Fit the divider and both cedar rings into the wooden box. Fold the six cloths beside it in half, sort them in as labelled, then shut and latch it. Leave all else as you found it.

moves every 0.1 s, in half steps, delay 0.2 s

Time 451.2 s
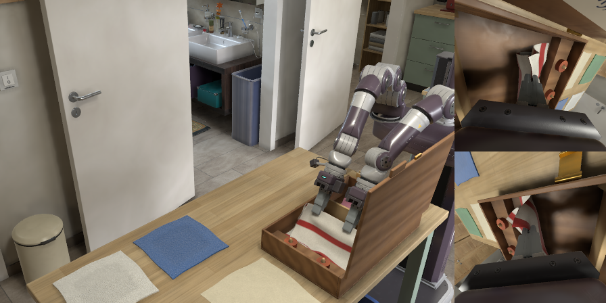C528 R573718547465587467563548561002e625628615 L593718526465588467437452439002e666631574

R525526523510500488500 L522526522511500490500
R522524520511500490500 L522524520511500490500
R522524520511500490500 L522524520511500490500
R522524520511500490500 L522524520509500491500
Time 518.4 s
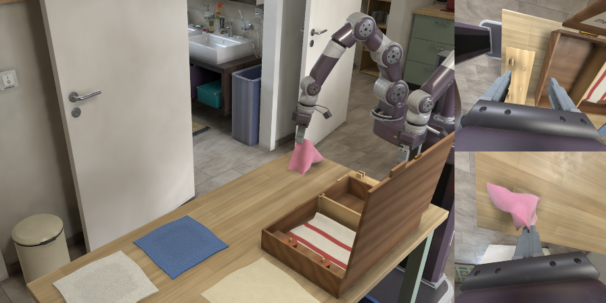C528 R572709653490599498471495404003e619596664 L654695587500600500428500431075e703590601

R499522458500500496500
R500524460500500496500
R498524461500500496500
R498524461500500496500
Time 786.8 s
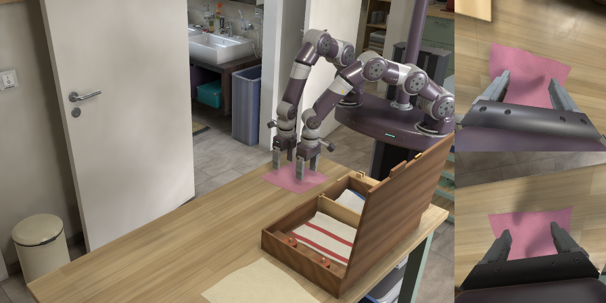C528 R557729647500600500569500572080e584611670 L578729628501600501431501428079e626622634

R503522501500498500500 L503524501500498500500
R503540501500496500500 L504544503500496500500
R502532499 L503536501
R502510499
L504500500499500503500
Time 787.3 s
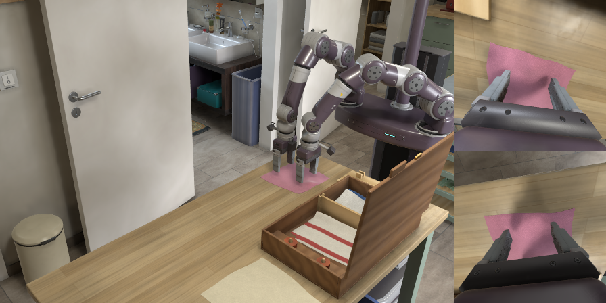C528 R557735647500600500568499573080e582615668 L578735629501600501432501426079e624626633

hold
hold
R503500501
R502502499 L502502499
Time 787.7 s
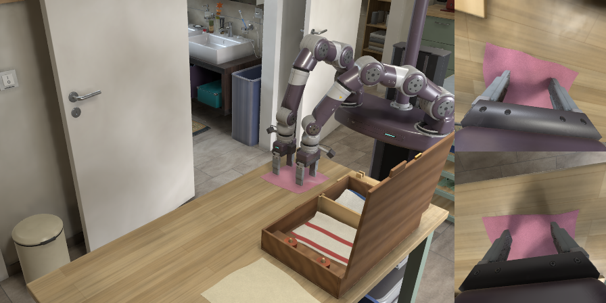C528 R557735647500600500568500573080e582615668 L578735629500600500432500426079e624626634

R502504499 L503504501
R502506499 L503506501
R503506501 L503506501
R503506501 L502506499
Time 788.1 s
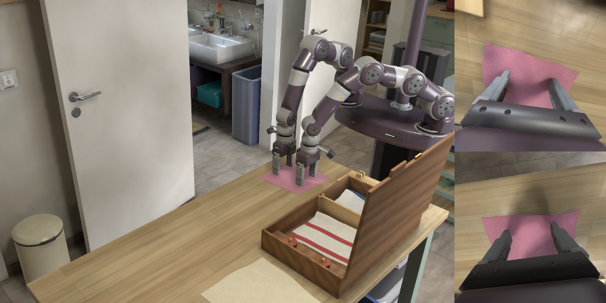C528 R557736647500600500568500573080e581616668 L578736629500600500432500426079e624627634

R503506501 L502506499
R503506501 L504506500
R502496499 L503498501
hold
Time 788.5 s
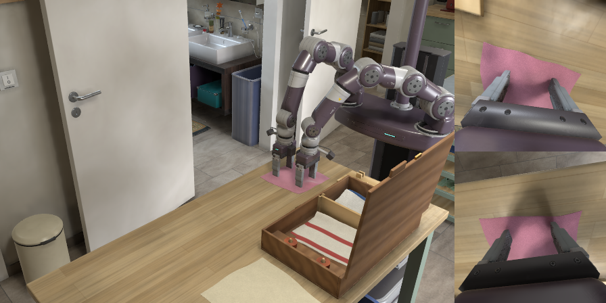C528 R557738647500600500568500573080e581617667 L578737629500600500432500426080e623628633

L502498499
hold
hold
hold
hold
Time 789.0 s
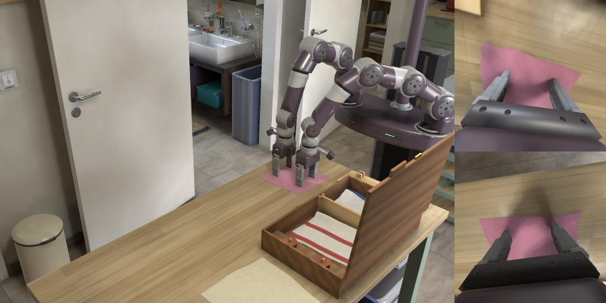C528 R557737647500600500568500573080e581617667 L578737629500600500432500426079e624627633

R503500501 L503502501
R503502501
R503504501 L504504500
R502504499
R502504499500500500497
R502504499500500500509
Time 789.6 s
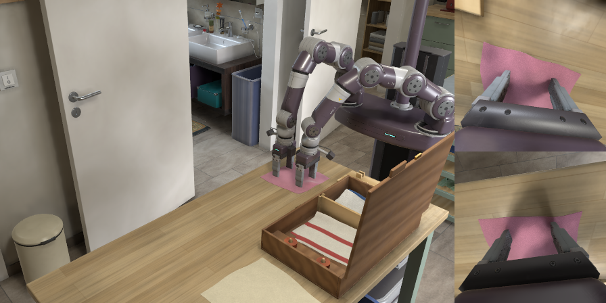C528 R557738647500600500568500573080e581617667 L578737629500600500432500426079e623628633

hold
R503502501
hold
R503502501498500501490 L503504501500500500490
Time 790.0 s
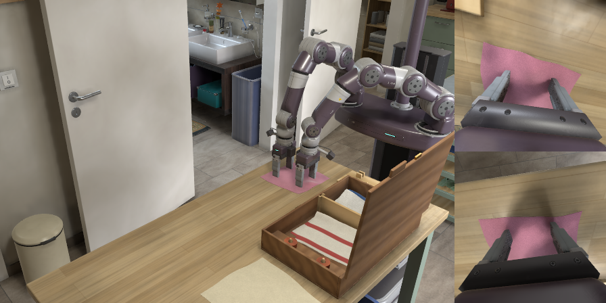C528 R557738647500600501568499573079e580618667 L578737629500600500432500426079e623628633

R503502501498500501490
hold
hold
R502504499501500502492 L504504498500500500492
hold
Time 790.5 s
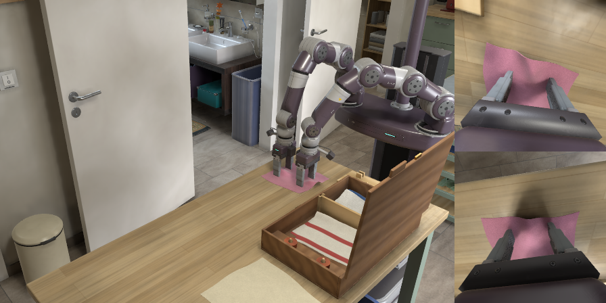C528 R557738647500600500568500573069e580617667 L578737629500600500432500426069e623628633

R502502499
hold
hold
hold
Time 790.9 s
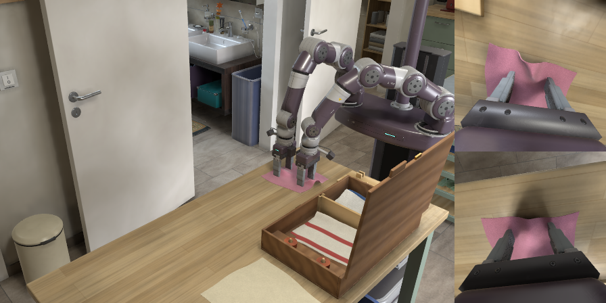C528 R557738647500600501568499573069e581618667 L578737629500600500432500426062e623628633

hold
hold
R502502499498500501490 L503504501500500500490
R502502499498500501490
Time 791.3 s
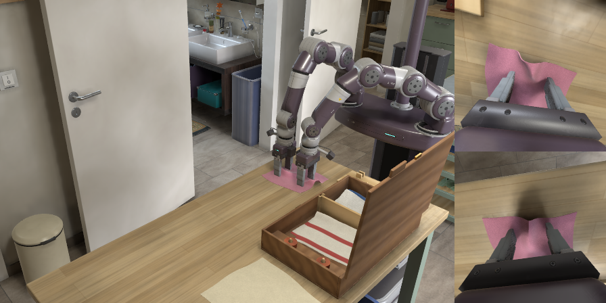C528 R557738647500600501568499573062e581618667 L578737629500600500432500426062e623628633

hold
hold
R502504499500500500492 L502504499500500500491
hold
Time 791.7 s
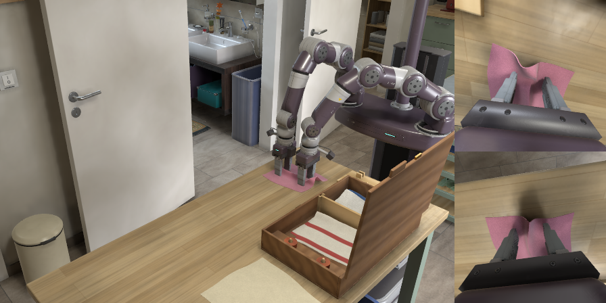C528 R557738647500600500568500573052e581617667 L578737629500600500432500426052e623628633

R502502499
hold
R502502499498500501490 L503504501500500500490
R502502499498500501490
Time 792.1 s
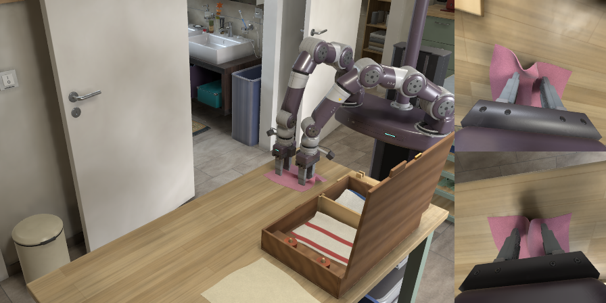C528 R557738647500600501568499573044e581618667 L578737629501600500432500426043e623628633

R503504501 L504504500
hold
R503502501500500500492 L504504500501500502492
hold
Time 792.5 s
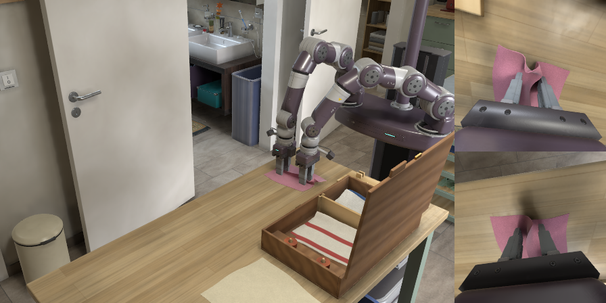C528 R557738647500600500568500573034e581617667 L578737629500600500432500426033e623628634

hold
hold
R502504499500500500490 L502504499500500500490
L503504501500500500490
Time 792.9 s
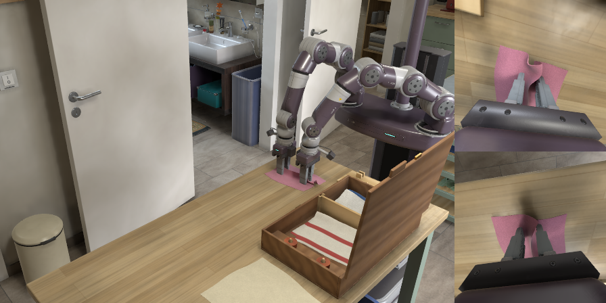C528 R557738647500600500568500573026e581617667 L578737629500600500432500426026e623628633

R502502499
hold
R502502499498500501491 L502506499500500500493
hold
R503504501 L503504501500500500494
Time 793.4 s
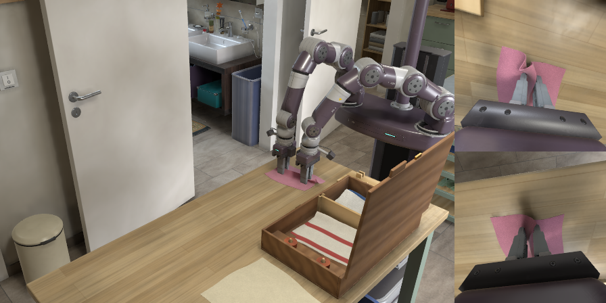C528 R557738647500600500568499573007e581618667 L578737629500600500432500426016e623628633

hold
R503504501500500500495 L504504500500500500495
R503502501 L504504498502500499495
hold
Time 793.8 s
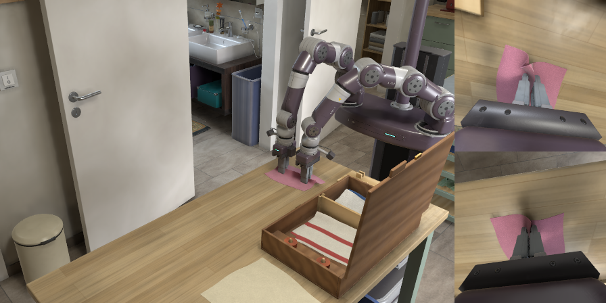C528 R557738647500600500568500573003e581617667 L578737629500600500432500426010e623628634

R503504501 L502504499500500500500
hold
hold
hold
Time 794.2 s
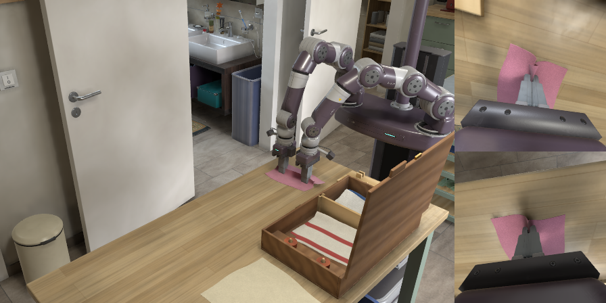C528 R557738647500600500568500573003e581617667 L578737629500600500432500426004e623628633

R503502501
hold
R503504501
hold
hold
hold
R503502501
hold
R503504501
hold
hold
hold
hold
R503502501
hold
R503504501
hold
hold
hold
R503502501
hold
R503504501
hold
hold
hold
hold
R503502501
hold
R503504501
hold
hold
hold
hold
R503502501
hold
R503504501
hold
hold
hold
hold
R503502501
hold
R503504501
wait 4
R503496501 L503498501
R503488501500498500500 L503490501
R503482501 L502484499501498502500
R504480500500496500500 L503480501
R504476500 L504476500500498500500
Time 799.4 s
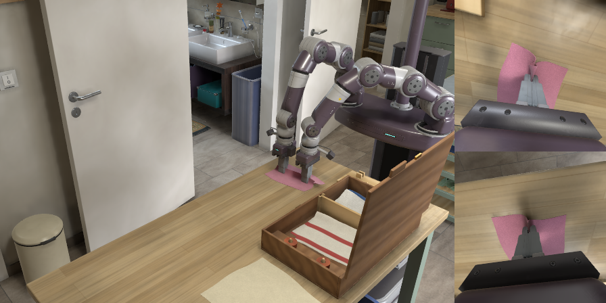C528 R557737647500600500567500574003e581616668 L578736629500600500433500426003e624626633

R504472498 L502472499498498501500
R503466496497498504500 L501464497496498504500
R502458495495498507500 L500458496492500506500
R502450495491500509500 L500450496491500509500
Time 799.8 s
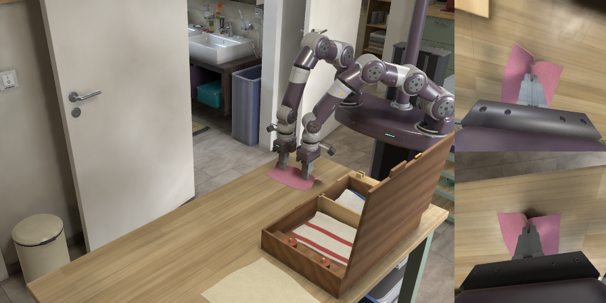C528 R557732647500600500566500575003e584612669 L578731629499600500434499425003e626622634

R502446495490500507500 L501446493491500509500
R502444490490500507500 L502444490490500507500
R503444485491500509500 L502444486490500507500
R504444478489500510500 L503444479489500510500
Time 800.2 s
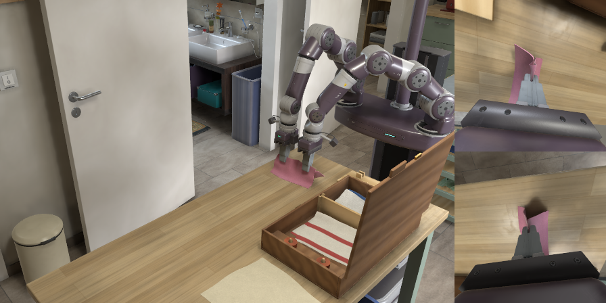C528 R557721646494600493565509575003e589603674 L577721627493600493434490425003e631614636

R505442470489502510500 L504442469489502510500
R506440463488502511500 L506440463489502510500
R509442460488502511500 L506440459488502511500
R510446457488502511500 L507446456488502511500
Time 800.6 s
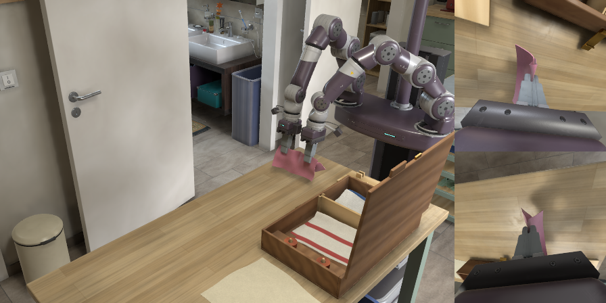C528 R557710640487598486565519573003e597596678 L578709622486598486435480427003e638605635

R508450453489502510500 L508452453488502508500
R508462449490502507500 L505462448490502507500
R507472443492502506500 L504472442492502506500
R507482438494502505500 L505482435494502505500
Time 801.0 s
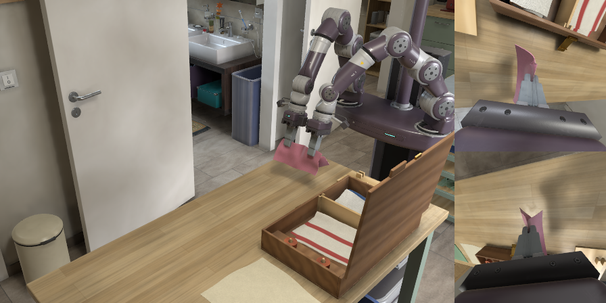C528 R559699631479595478564530570003e603593679 L579698612479595478435470430003e644599633

R508486436494504505500 L506486432494502505500
R508488436494504505500 L506488432494502505500
R508488436494502505500 L505488435494502505500
R508490436494502505500 L506488436494502505500
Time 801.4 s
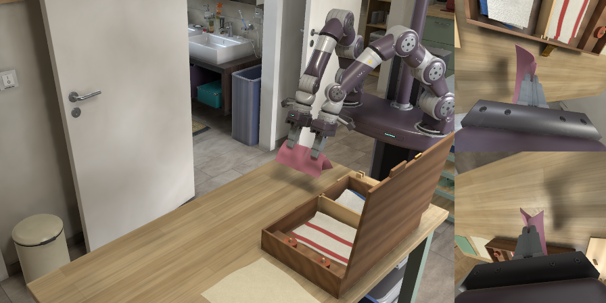C528 R560696618475594475565535567003e605594673 L579695599475593475435464433003e647598627

R507490438494502505500 L504490437494504505500
R507492443494502505500 L505494439
R507496447 L505498444495502503500
R506498450495502503500 L505498448495500503500
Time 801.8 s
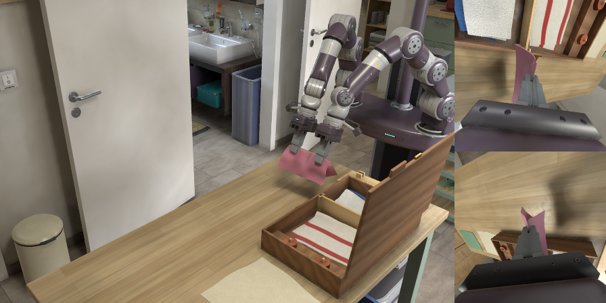C528 R561694604471592472565540565003e606598667 L580693585471592472435460435003e648599621

R504500451495502503500 L506500450496500504500
R507502452496500504500 L506500450496502504500
R506500454496500504500 L506500454496502504500
R505498470 L503498471
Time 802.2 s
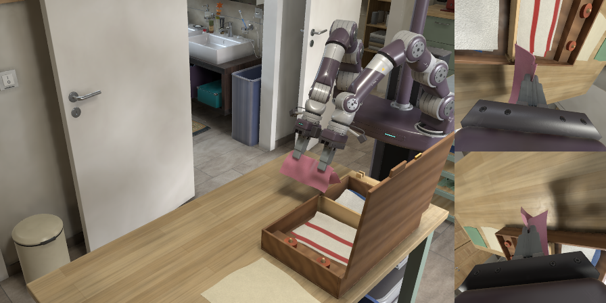C528 R561694593469590470565543563003e606602661 L580694574469590470436457437003e649601616

R503498492
L501498502
hold
hold
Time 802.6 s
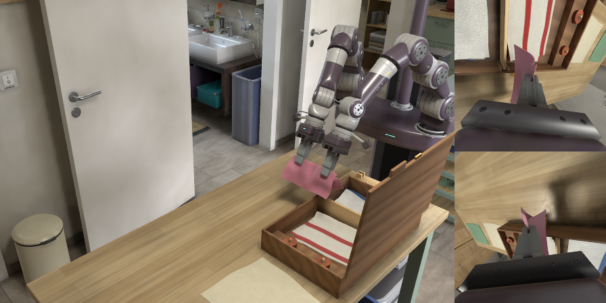C528 R562694588468589469564545562003e606604659 L581694568467589469436455438003e649601614

hold
L499500503
R499498503
hold
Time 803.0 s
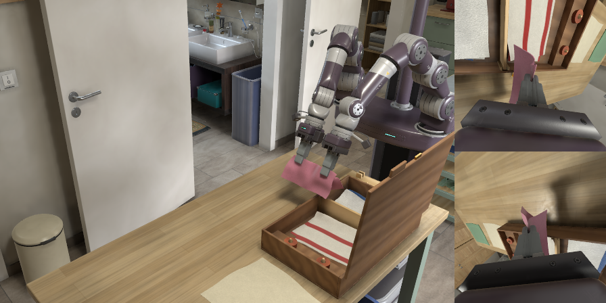C528 R562694588468589469564545562003e606604659 L581694568467589469436455438003e649601614

hold
hold
hold
hold
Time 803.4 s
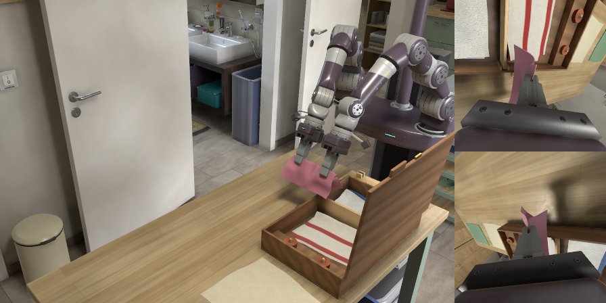C528 R562694588468589469564545562003e606604659 L581694568467589469436455438003e648601614

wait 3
B500503500
B500514500
L503498501 B500529500
B501543500
B501553500
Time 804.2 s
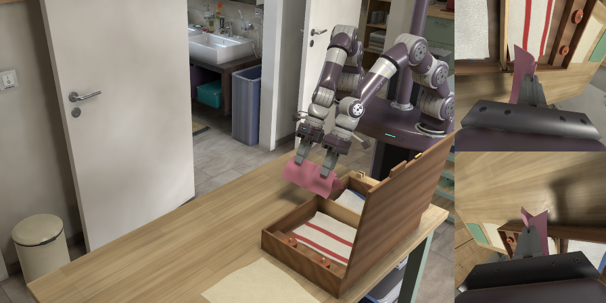C528 R563694587468589468564545562003e610604655 L582694567467589469436455438003e652601610

B501558500
B500555500
B500547500
B500535500
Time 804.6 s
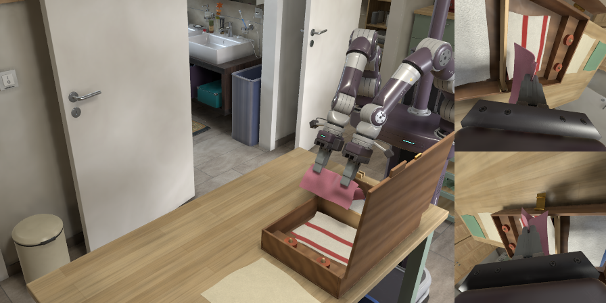C528 R580694569467589469564545563003e626604638 L599694549467589469436455438003e668601594

B501520500
R495500507
hold
hold
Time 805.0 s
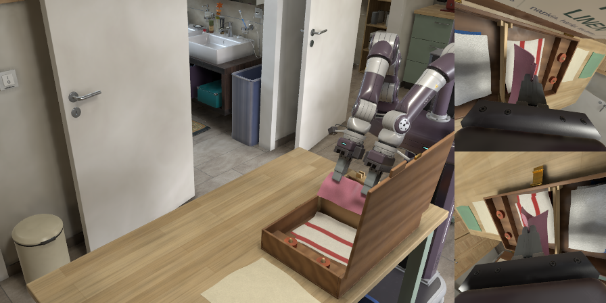C528 R589694559467589469564545562003e632604631 L608694540467589469436455438003e675601586

hold
hold
hold
hold
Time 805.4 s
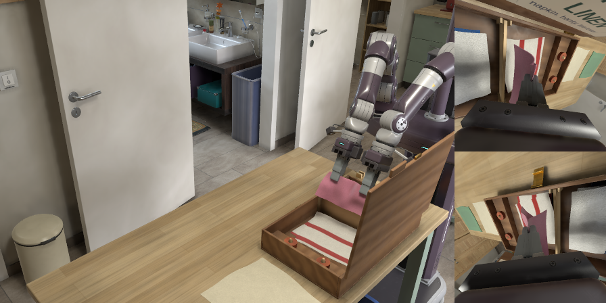C528 R588694560468589469564545562003e632604631 L606694541467589469436455438003e675601587

hold
hold
hold
hold
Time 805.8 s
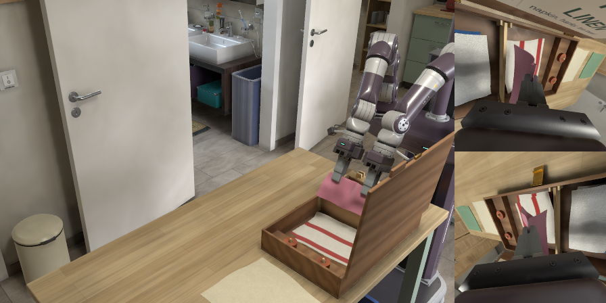C528 R588694560468589469564545562003e632604631 L607694541467589469436455438003e675601586

R499498498 L499498498
R487502487498500501500 L487502487498500501500
R473508473496500504500 L473508473496500504500
R465510466494500505500 L465510466496500504500
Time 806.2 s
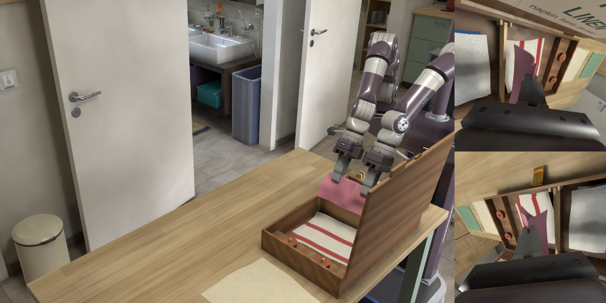C528 R588694560468589469564545562003e631605630 L606694540467589469436455438003e674602586

R464508464494500505500 L464510464496500504500
R464508464494500505500 L467508465494500505500
R465508466495500507500 L468508467494500505500
R467510470 L469510469494500505500
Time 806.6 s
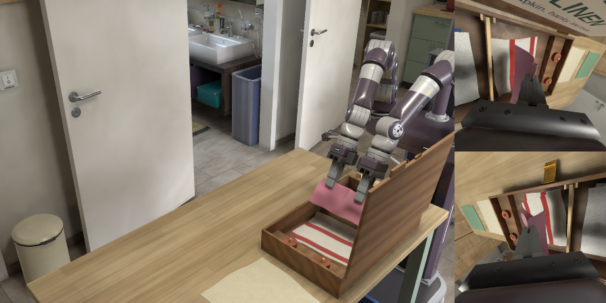C528 R580697552465587466563549561003e628612625 L599697533465587467437451439003e669609582

R469516471496502504500 L469516471496500504500
R474524475496500504500 L473522473496500504500
R478530480496500504500 L478530480
R483536484496500504500 L483536484497500504500
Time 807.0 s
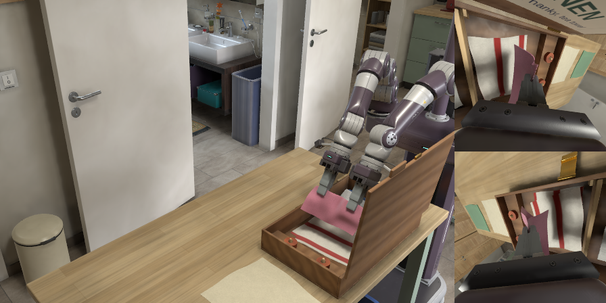C528 R573701545462585464562552559003e624620621 L592700526462585464439448441003e665617578

R487540487 L487538487497500504500
R489538488496500502500 L487538488496500504500
R491536491496500502500 L489536492
R496534497 L496534497
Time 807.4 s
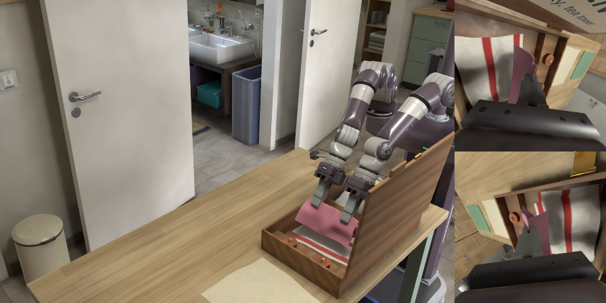C528 R569709542461584462560554558003e622628617 L588708522461584462440445442003e661624575

R501528502 L502528504
R509522509502500499500 L509522509502500499500
R514518515504500496500 L514518515504500496500
R518514518506500495500 L518516518505500493500
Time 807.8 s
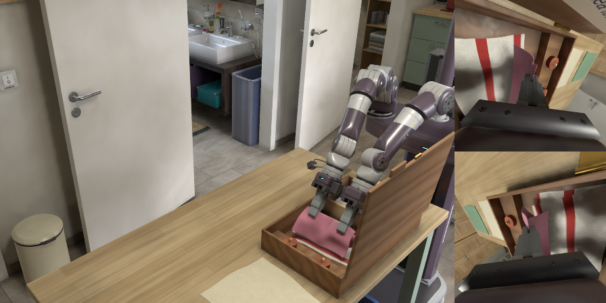C528 R568716541460583461560555558003e621632616 L587715521460583462440444442003e660629574

R518512518507500492500 L518514518507500492500
R518512518507500492500 L518512518508500494500
R517512516507500492500 L517510516506500495500
R516512514506500495500 L517510516505500493500
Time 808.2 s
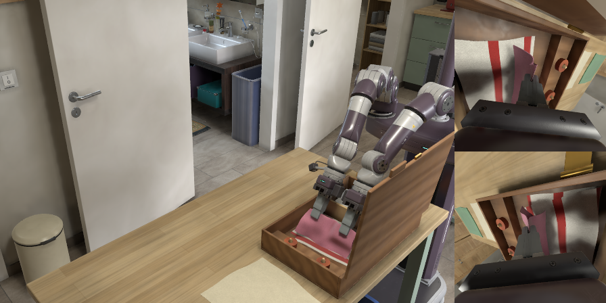C528 R572719544464587465563550560003e621632616 L590719524464587466438450440003e660628575

R516510514506500495500 L514510515507500492500
R514510515505500493500 L514510515507500492500
R514510515507500492500 L513512513507500492500
R514512515507500492500 L513512513506500495500
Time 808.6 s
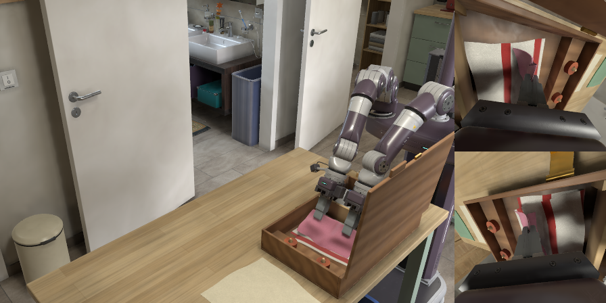C528 R575722547469590470565543563003e621632616 L594722528469590470435457437003e660628575

R513512513507500492500 L513512513506500495500
R513512513507500492500 L516512514507500492500
R513512513506500495500 L514512515507500492500
R514512515506500495500 L513512513505500493500
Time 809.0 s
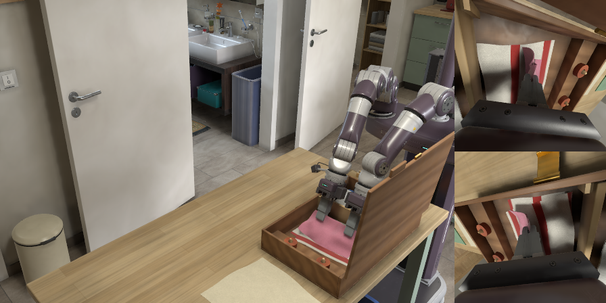C528 R577725549474593474567537564003e621633616 L596724530473593474433462436003e659629574

R514512515507500492500 L513512513506500495500
R513512513507500492500 L513512513508500494500
R513512512505500493500 L513512512507500492500
R513512512506500495500 L513512512505500493500
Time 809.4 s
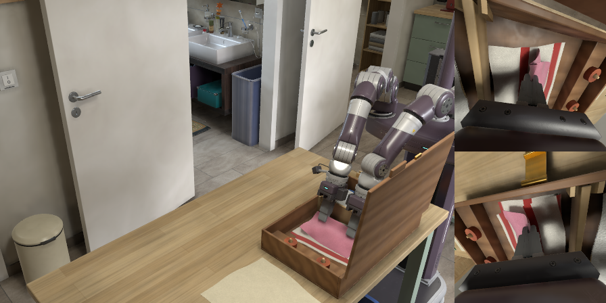C528 R580728552478595479569530566003e620634615 L599727532477595479432469434003e659631574

R511510512506500495500 L510510511506500495500
R506504508504500496500 L508504507
L504500503
hold
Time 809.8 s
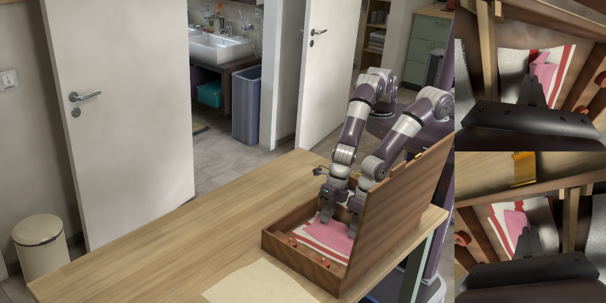C528 R582731554482597483570525567003e620635615 L601730534482597483430475433003e658632574

hold
R506500504501500497500 L504498504501500497500
R510500506504500496500 L510500506504500496500
R511500508504500496500 L511500508506500495500
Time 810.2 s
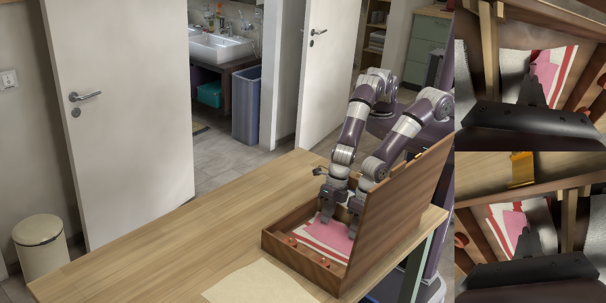C528 R582731554483597483570524567003e620635615 L601730534482597483430476433003e658632574

R511502508504500496500 L511500508504500496500
R511502508506500495500 L511500508504500494500
R511500508506500495500 L511500508504500494500
R511498508504500496500 L511500508506500495500
